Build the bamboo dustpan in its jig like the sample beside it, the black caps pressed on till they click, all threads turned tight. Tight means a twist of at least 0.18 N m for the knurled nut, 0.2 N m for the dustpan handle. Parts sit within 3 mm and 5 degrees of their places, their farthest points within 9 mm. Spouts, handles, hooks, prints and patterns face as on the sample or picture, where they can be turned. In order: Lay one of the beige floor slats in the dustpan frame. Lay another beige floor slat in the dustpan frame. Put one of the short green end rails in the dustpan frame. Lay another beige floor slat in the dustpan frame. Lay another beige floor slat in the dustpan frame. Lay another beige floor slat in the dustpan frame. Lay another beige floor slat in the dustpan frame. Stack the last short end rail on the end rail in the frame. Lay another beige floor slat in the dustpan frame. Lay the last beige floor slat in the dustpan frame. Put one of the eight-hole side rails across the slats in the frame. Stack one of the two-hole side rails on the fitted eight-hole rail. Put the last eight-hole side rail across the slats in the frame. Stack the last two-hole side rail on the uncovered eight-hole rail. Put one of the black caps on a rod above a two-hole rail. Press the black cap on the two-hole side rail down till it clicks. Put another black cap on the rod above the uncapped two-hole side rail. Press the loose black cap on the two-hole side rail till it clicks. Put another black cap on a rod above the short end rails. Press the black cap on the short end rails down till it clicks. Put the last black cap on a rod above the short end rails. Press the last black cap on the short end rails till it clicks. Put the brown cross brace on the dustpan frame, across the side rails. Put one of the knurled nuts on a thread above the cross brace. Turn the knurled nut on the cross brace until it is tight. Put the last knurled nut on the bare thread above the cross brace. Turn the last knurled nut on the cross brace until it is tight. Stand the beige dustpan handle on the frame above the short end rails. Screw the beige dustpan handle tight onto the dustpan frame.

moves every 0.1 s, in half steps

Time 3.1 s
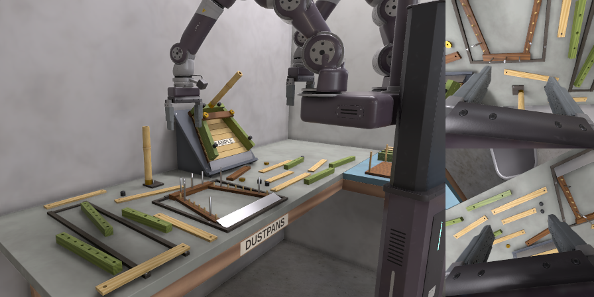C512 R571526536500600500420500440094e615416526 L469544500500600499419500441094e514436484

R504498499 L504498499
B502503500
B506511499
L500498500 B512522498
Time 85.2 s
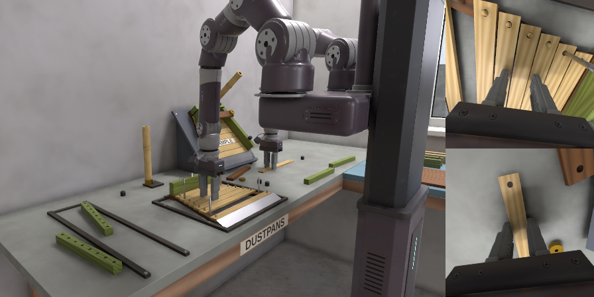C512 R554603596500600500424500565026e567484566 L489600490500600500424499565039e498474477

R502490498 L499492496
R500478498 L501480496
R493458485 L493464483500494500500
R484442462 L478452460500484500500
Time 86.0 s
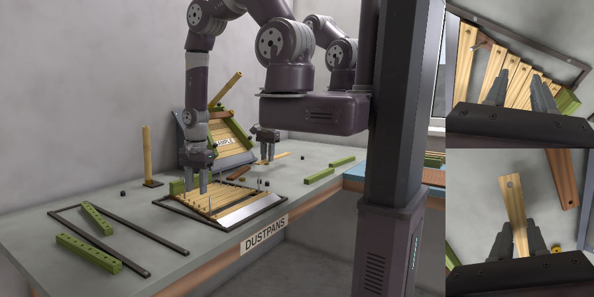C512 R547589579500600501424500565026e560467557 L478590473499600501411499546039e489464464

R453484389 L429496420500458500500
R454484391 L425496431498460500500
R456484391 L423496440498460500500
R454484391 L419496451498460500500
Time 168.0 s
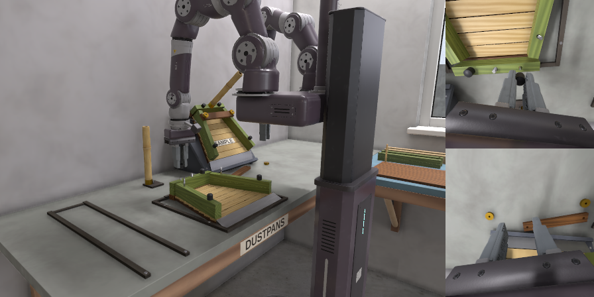C512 R547570594499600500461499408044e551443590 L464578506500600500417500444016e478452496

R532558591502472500500
R521566586502476500500
R511562573502482500500
R505550556502488502500
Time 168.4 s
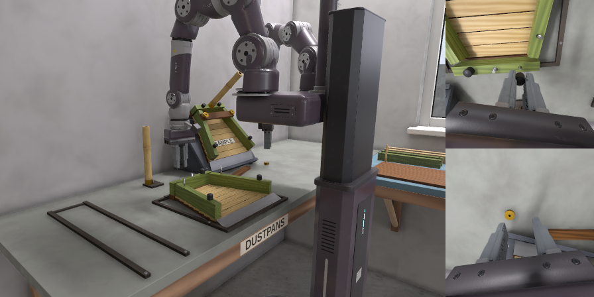C512 R553583610500600500478500402044e556456603 L463578506500600500417500444016e478453496

R502534538500492502500
R500520522
R500508512500498502500
hold
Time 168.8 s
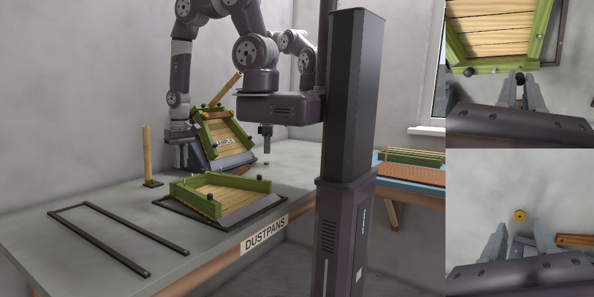C512 R553588616500600500482500402044e557462608 L463578506500600500417500444016e478453496

hold
hold
hold
hold
R498498498 L500500498
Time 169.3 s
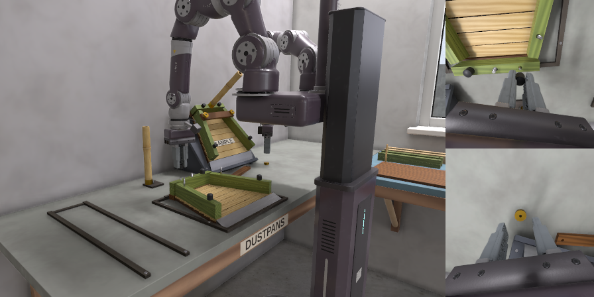C512 R553588616500600500482500402044e557462608 L463578506500600500417500444016e478453496

hold
hold
hold
R502498498500500500500 L502508498
L502516498
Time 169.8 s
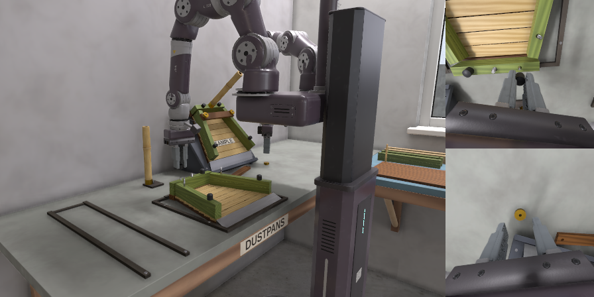C512 R552588616500600500482500402044e556462608 L463579506500600500417500444016e478453497

L500526498500502500500
L500532498
L500528498
L502520498
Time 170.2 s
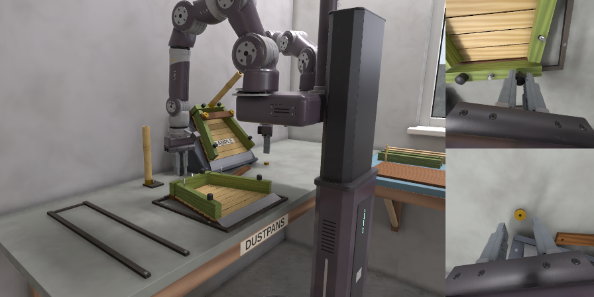C512 R552588616500600500482500402044e556462608 L463585506500600500417500445016e475459498

L502512498
L502510498
hold
L500504498
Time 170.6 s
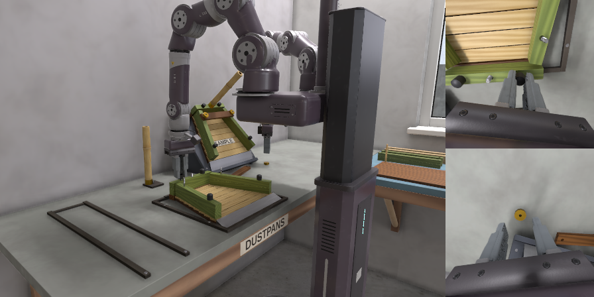C512 R553588616500600500482500402044e556462608 L463587506500600500417500445016e475461498

hold
hold
L502498498500500500510
hold
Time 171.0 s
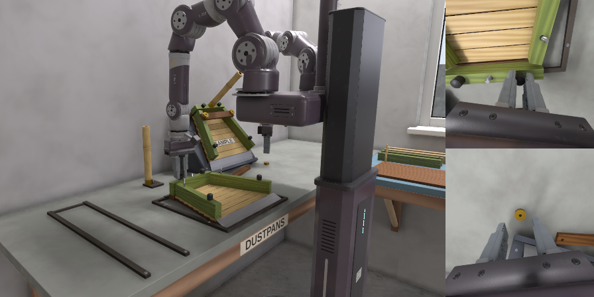C512 R553588616500600500482500402044e556462608 L463587506500600500417500445018e475461499

hold
hold
L500496498
L500488498
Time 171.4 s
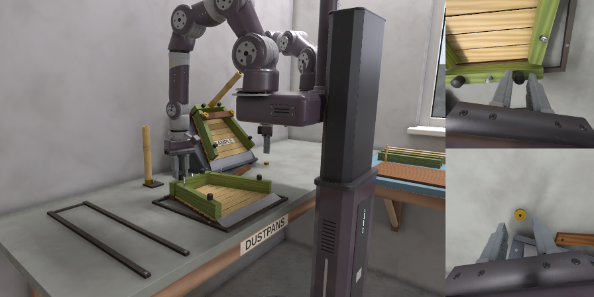C512 R552588616500600500482500402044e556462608 L463587506500600500417500445026e475461499

L502480498
L502478498
L502480498
L500486500
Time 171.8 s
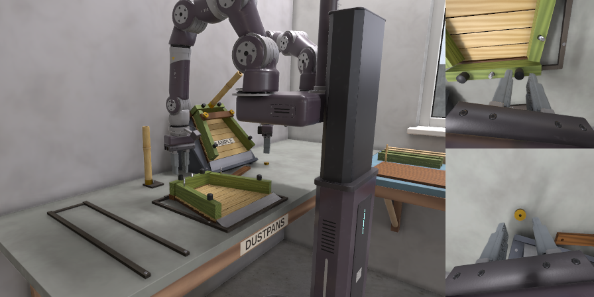C512 R553588616500600500482500402044e556462608 L463583506500600500417500445026e476457498

hold
hold
L502500498500500500474
hold
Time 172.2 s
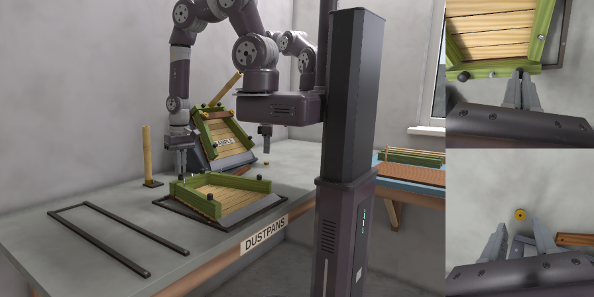C512 R552588616500600500482500402044e556462608 L463583506500600500417500445000e476457498

hold
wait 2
L500506498
L500514498
L502520498
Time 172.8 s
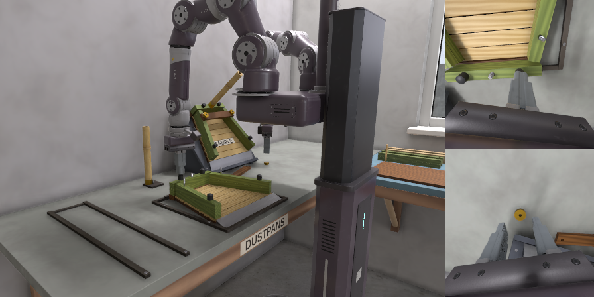C512 R553588616500600500482500402044e556462608 L463584506500600500417500445000e476458498

L500522498
L500524498
L500528498
hold
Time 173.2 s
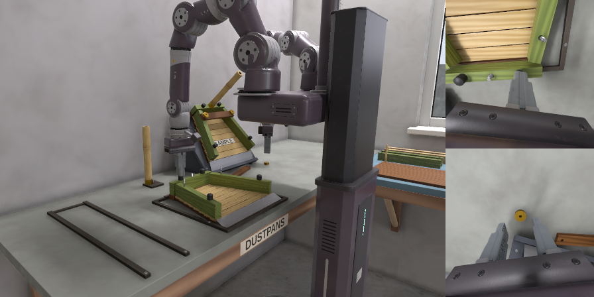C512 R553588616499600500482500402044e556462608 L463585506500600500417500445000e475460498

hold
L500516498
L500504498
L500496498
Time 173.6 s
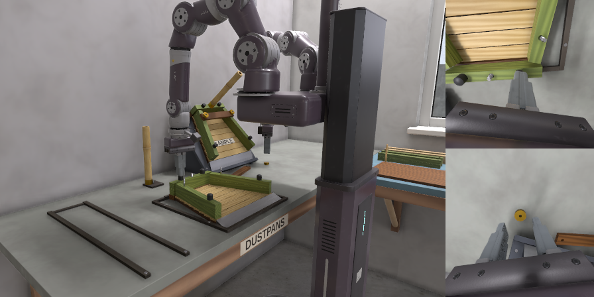C512 R553588616499600500482500402044e556462608 L463585506500600500417500445000e475459498

L500492498502500500527
L502492498
L504494497
hold
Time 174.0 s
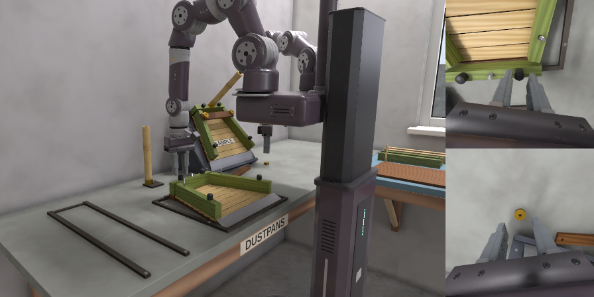C512 R553588616500600500482500402044e556462608 L463584506500600500417500445027e476458498

L500500500
L500508500
L502516498
L502520498
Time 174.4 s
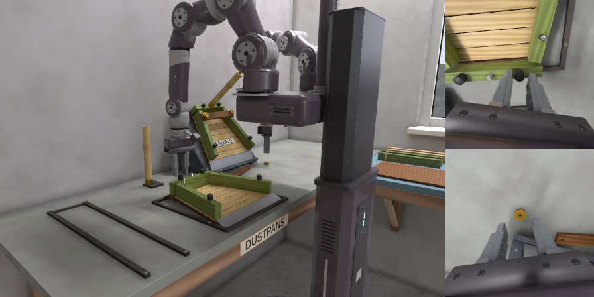C512 R552588616500600500482500402044e556462608 L463586506500600500417501445027e475460498

L502516498
L500508498
hold
hold
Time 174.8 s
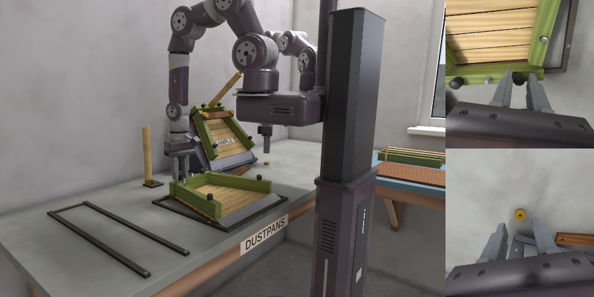C512 R552588616500600500482500402044e556462608 L463588506500600500417501445027e475462498

L502498500500500500473
hold
hold
hold
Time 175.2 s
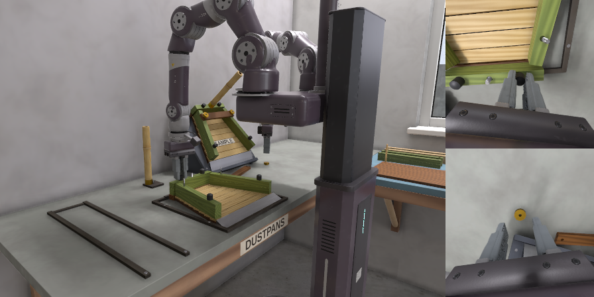C512 R552588616500600500482500402044e556462608 L463588506500600500417500445016e474462498

hold
L500498498
L500496498
hold
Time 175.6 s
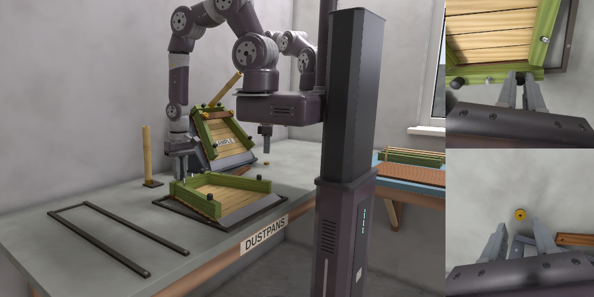C512 R552588616500600500482500402044e556462608 L463588506500600500417500445016e475462498

hold
L502498498
hold
hold
hold
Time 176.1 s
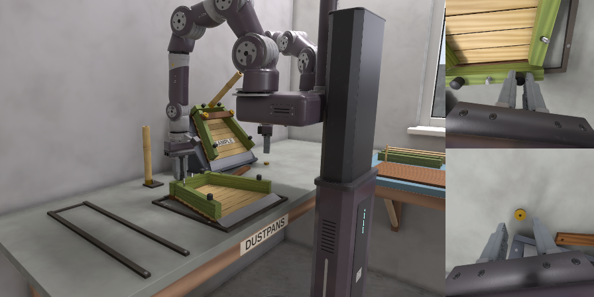C512 R552588616500600500482500402044e556462608 L463588506500600500417500445016e474462498

L502498498500500500513
hold
hold
hold
L500494500
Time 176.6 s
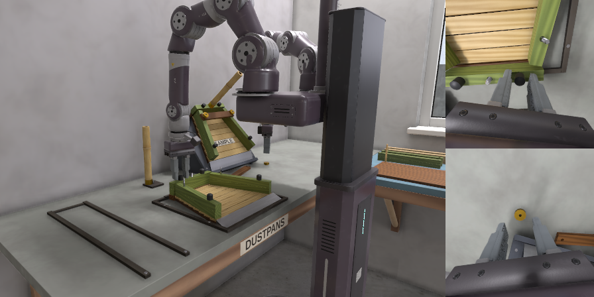C512 R553588616500600500482500402044e556462608 L463588506500600500417500445029e474462498

L500484500
L502464500500502500520
L506440501
L520428508500508500500
